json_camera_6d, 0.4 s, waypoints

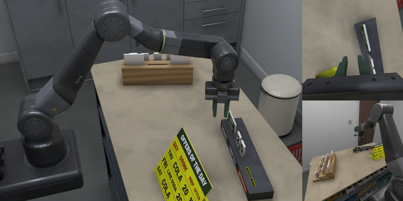R 241 44 1398, 4 79 61, 99 3 -11, 26. Base. Camera 1047, -4 -79 -62
{"arm": {"position": [0.241, 0.044, 1.398], "rotation": [0.100, -0.612, 0.785, 0.994, 0.027, -0.106], "gripper": 0.026}, "base": [0.000, 0.000, 0.000]}

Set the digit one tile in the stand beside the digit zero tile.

{"arm": {"position": [0.156, -0.037, 1.488], "rotation": [0.502, -0.549, 0.669, 0.864, 0.285, -0.415], "gripper": 0.026}, "base": [0.000, 0.000, 0.000]}
